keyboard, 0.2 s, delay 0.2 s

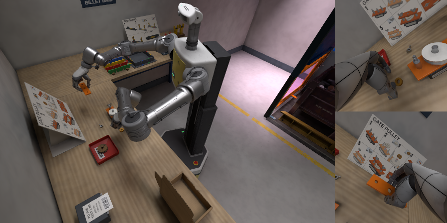R -524 745 917, 0 100 0, -80 0 -60, 32, tips 14 24 134, 25 72 135, 7 73 135, -12 46 60. L -265 890 717, 0 100 0, 79 0 61, 18, tips 16 -26 121, 18 -74 122, 7 -47 79, -11 -43 70. Base. Camera 938, 3 72 70, 100 -4 0

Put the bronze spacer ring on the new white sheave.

R> x15 thumb 0 -1 0 L> a1 w1 z4
